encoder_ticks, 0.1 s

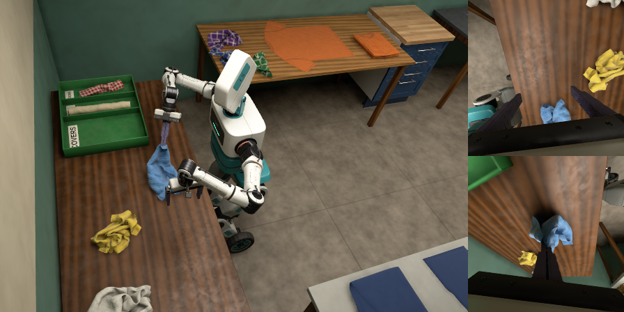R joints 87 48 -65 126 91 -73 19, 413 -44 187, 29 54 -79, -88 48 0, 1. L joints 120 67 -94 99 113 -107 -53, 411 342 219, 0 -13 -99, 100 0 0, 128. Torso joints 264. Base. Camera 686 1254 1606, -31 -59 -74, -93 34 12
3038,2589,1312,3487,3079,1212,2263,1,3419,2805,980,3169,3330,826,1442,128,264,0,0,2048

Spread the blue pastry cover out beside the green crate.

3028,2619,1302,3497,3095,1188,2225,0,3433,2777,953,3192,3336,853,1479,128,264,0,0,2048
